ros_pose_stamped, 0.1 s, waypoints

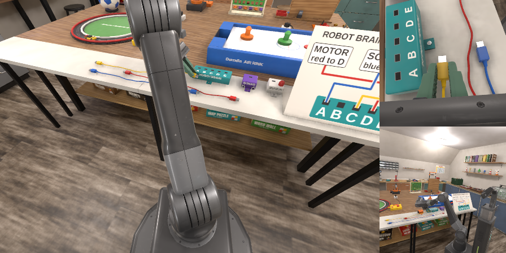R 589 20 54, -19 -65 -73, -92 37 -9, 16. Base. Camera -90 4 457, 66 3 -75, 4 -100 0
pose: {position: {x: 0.5895, y: 0.0197, z: 0.0536}, orientation: {x: 0.509, y: -0.780, z: 0.237, w: 0.279}}
gripper: {position: 0.0159}
base: {forward: 0.0000, left: 0.0000, turn_left: 0.000}

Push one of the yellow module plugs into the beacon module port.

pose: {position: {x: 0.5545, y: -0.0727, z: 0.0779}, orientation: {x: 0.350, y: -0.909, z: 0.200, w: 0.101}}
gripper: {position: 0.0000}
base: {forward: 0.0001, left: 0.0006, turn_left: 0.000}
